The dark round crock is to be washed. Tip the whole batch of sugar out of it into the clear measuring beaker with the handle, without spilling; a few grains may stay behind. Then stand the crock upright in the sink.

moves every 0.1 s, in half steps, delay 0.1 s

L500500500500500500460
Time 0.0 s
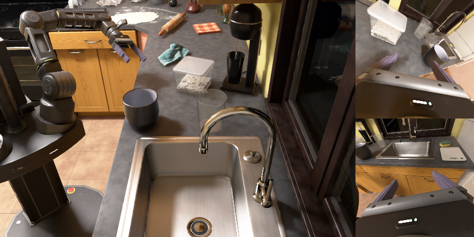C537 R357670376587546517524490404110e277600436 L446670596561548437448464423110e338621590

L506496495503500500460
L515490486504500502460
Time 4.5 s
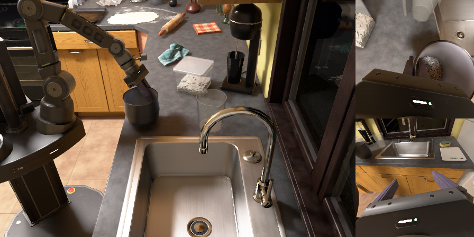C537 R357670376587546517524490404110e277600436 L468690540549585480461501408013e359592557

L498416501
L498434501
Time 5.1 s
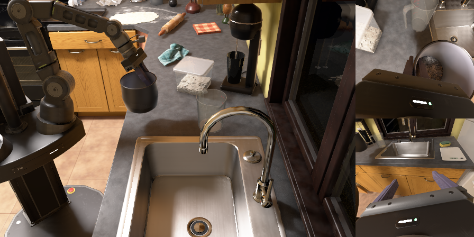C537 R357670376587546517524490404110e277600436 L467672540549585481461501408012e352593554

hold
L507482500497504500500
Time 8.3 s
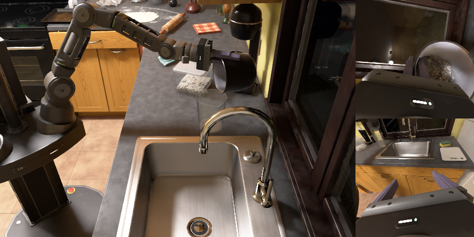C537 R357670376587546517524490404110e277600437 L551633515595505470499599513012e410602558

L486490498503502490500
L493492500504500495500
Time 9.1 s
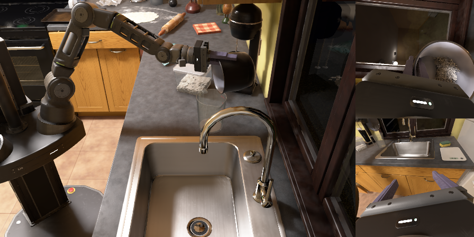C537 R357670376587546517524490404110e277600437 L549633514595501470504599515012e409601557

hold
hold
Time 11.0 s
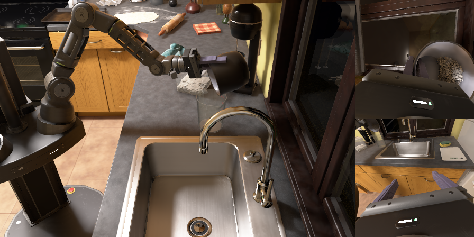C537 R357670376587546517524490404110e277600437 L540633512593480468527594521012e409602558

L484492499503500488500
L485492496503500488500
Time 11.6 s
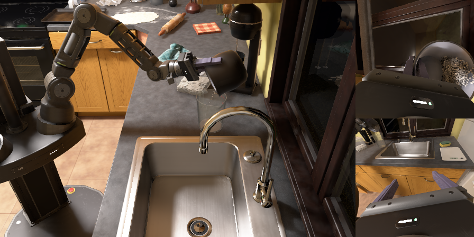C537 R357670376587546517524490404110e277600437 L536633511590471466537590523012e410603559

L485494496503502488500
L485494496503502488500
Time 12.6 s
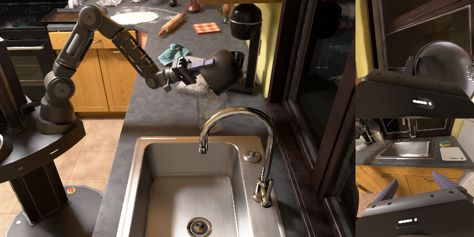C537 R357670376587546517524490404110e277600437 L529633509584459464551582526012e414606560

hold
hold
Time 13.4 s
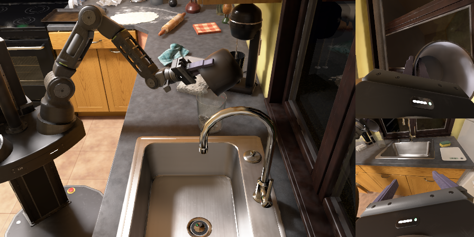C537 R357670376587546517524490404110e277600437 L529633509584459464552581527012e414605560

hold
hold
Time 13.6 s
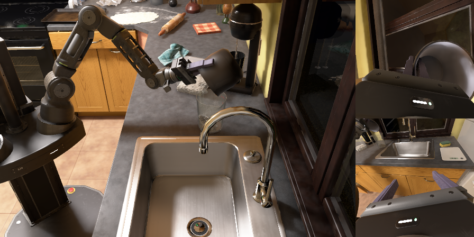C537 R357670376587546517524490404110e277600437 L529633509584459464552581527012e414605560

hold
L498488501499498498500
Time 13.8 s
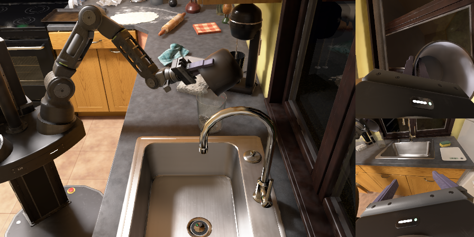C537 R357670376587546517524490404110e277600437 L529633509584459464552581527012e414605560

L502480499495496504500
L504468492490496510500
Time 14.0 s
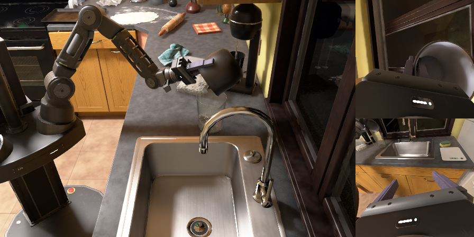C537 R357670376587546517524490404110e277600437 L529632510584459465551582526012e413605560

L504462489485494514500
L504460485482492519500
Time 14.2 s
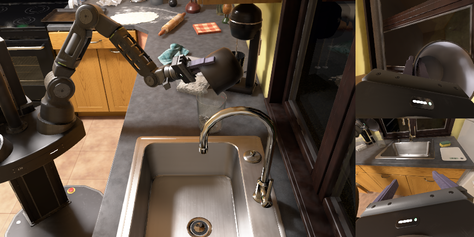C537 R357670376587546517524490404110e277600437 L530630509587462468546585524012e411603558

L504462479480492523500
L501466474478492524500
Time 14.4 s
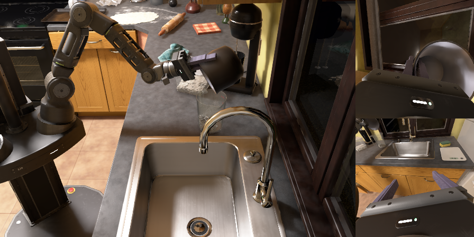C537 R357670376587546517524490404110e277600437 L531626507591468474538591519012e407600556

L498474474478492524500
L494484469478494524500
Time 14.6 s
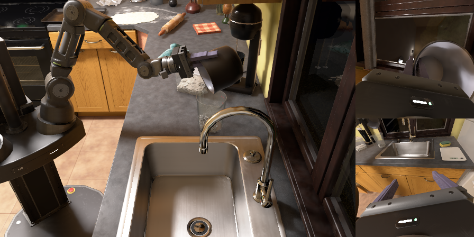C537 R357670376587546517524490404110e277600437 L532623504595476479527596511012e402597553

L494494465478496524500
L491504464478496524500
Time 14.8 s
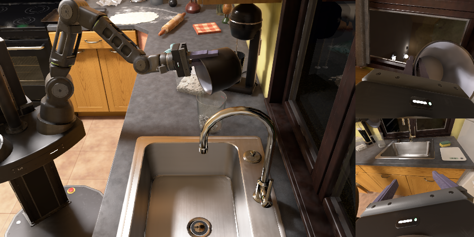C537 R357670376587546517524490404110e277600437 L531622501597484484516599503012e399596552

L488510461479496526500
L487518460478496527500
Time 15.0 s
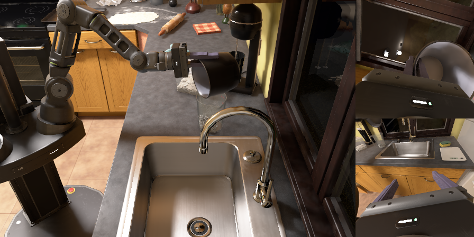C537 R357670376587546517524490404110e277600437 L530623497599494487506600494012e399595551

L484526459478498527500
L483532458479498528500
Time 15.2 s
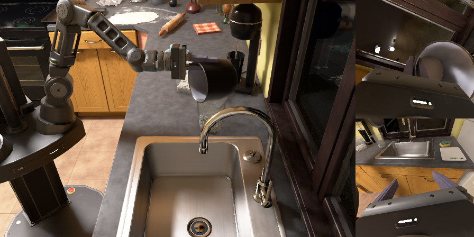C537 R357670376587546517524490404110e277600437 L529625492599504488494599486012e399595551

L482538456479498528500
L481546454479498528500
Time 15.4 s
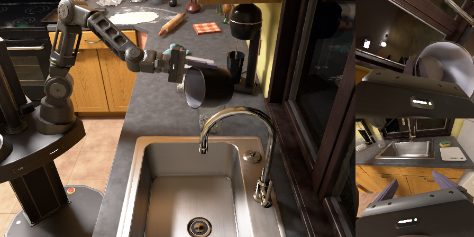C537 R357670376587546517524490404110e277600437 L528629487598515489483596478012e400596550

L481550454479500528500
L481554454480500530500
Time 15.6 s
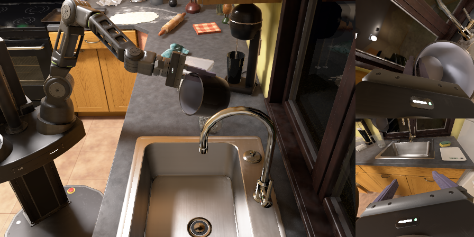C537 R357670376587546517524490404110e277600437 L526635482596525488472591470012e403597550

L480558457480500530500e543522500
L480562457478500531500e546526501
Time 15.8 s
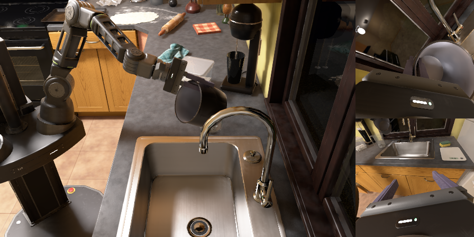C537 R357670376587546517524490404110e277600437 L524641477592536486461584463012e407598549

L482566459480500533500e545528496
L479566456481500532500e544528492
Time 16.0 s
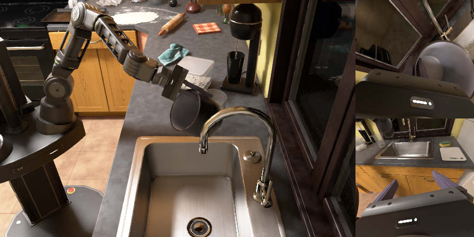C537 R357670376587546517524490404110e277600437 L522649472587546483452576456012e412601550

L480570460481500532500
L481574462482500533500
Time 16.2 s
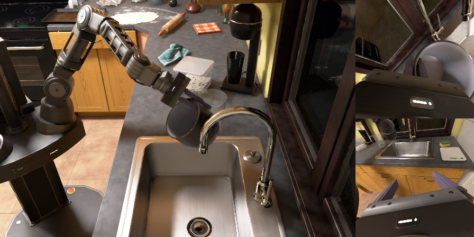C537 R357670376587546517524490404110e277600437 L520657467581555479443566451012e417605549

L481576464482500533500
L482578466482500533500
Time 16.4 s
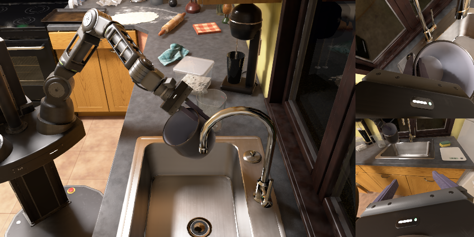C537 R357670376587546517524490404110e277600437 L518666462573563475435555447012e422608549

L482576469484502535500
L483576470482502536500
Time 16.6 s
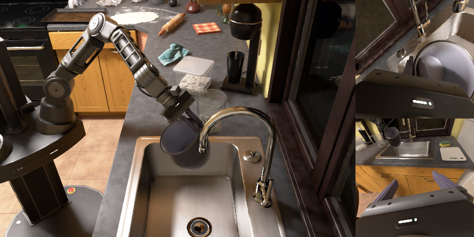C537 R357670376587546517524490404110e277600437 L517675458565570471429543444012e427613548

L485578474484500535500
L486580478487500532500
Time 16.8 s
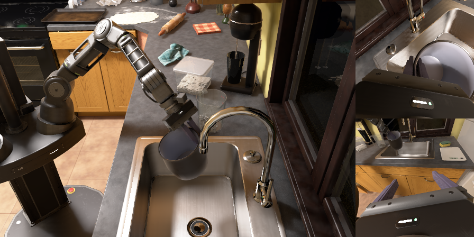C537 R357670376587546517524490404110e277600437 L515684455555577466424529442012e431618548

L486582481487500530500
L488584487490500523500
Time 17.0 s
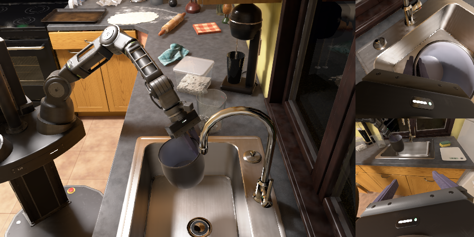C537 R357670376587546517524490404110e277600437 L514694452545581463421517441012e436625547

L490586490494500515500
L491586494496500508500
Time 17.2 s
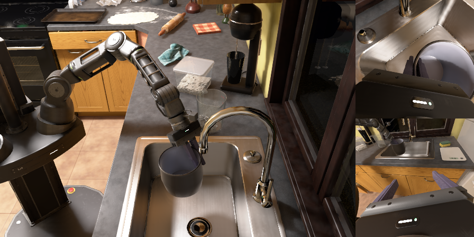C537 R357670376587546517524490404110e277600437 L513704450538583460420508440012e440631546

L492586499498500507500
L493578500
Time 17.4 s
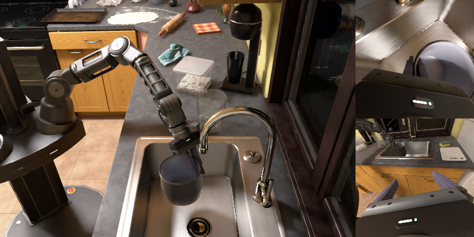C537 R357670376587546517524490404110e277600437 L513714449536584459420505440012e442635545

L496564501
L496550501
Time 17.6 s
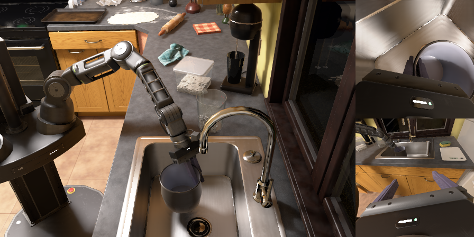C537 R357670376587546517524490404110e277600437 L512724449535584459420504440012e444639544

L496538501
L494524502
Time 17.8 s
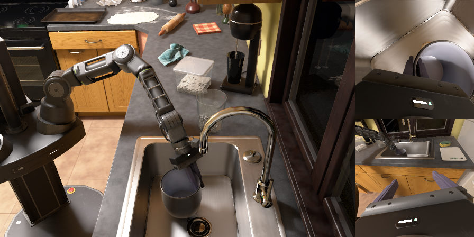C537 R357670376587546517524490404110e277600437 L512731449535584459420504440012e445642543

L497514502e506524505
L496508501e506522505
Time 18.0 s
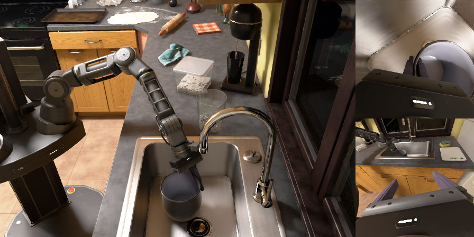C537 R357670376587546517524490404110e277600437 L512734449535584459420504440012e446644543

L497504502e504512502
L500502503e502502499
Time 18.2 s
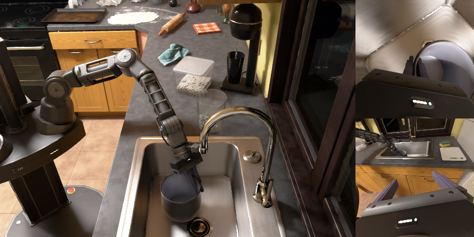C537 R357670376587546517524490404110e277600437 L512735449533585458420502440012e446646544

L498506501497500500533e500500497
Le500500497
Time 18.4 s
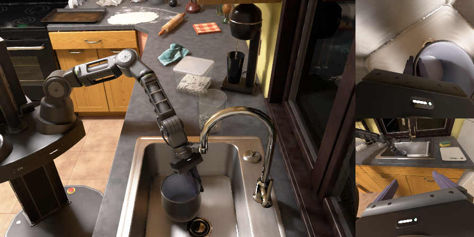C537 R357670376587546517524490404110e277600437 L512735449533585459420502440012e446647544

hold
hold
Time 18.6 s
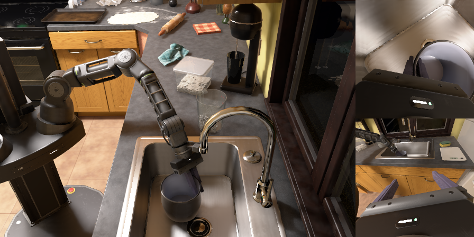C537 R357670376587546517524490404110e277600437 L512736449532585458420501440019e446647543

hold
L500496503
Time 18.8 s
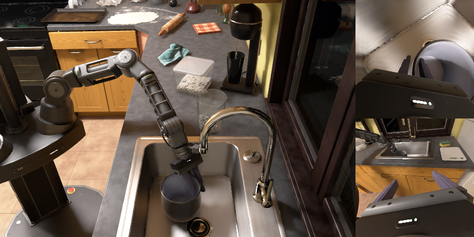C537 R357670376587546517524490404110e277600437 L512736449533584458420501440033e446647543

hold
hold
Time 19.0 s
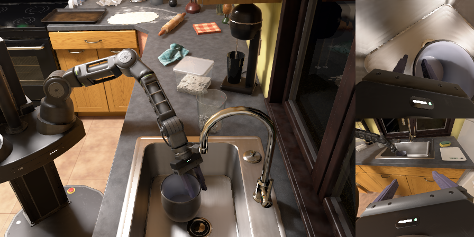C537 R357670376587546517524490404110e277600437 L512736449533584458420502440045e446646544

L498496501500500500540
L497486502500500500540
L495470506500500500540
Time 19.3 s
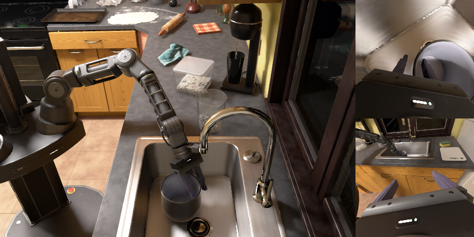C537 R357670376587546517524490404110e277600437 L512736449533584458420502440045e446646544

L491444512500500500540
L488420514500500500540
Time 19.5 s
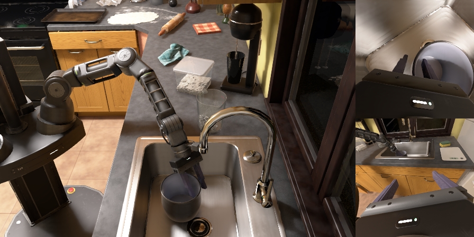C537 R357670376587546517524490404110e277600437 L511732450533584458420502440055e445642546

L488404517500500500540
L486396518500500500540
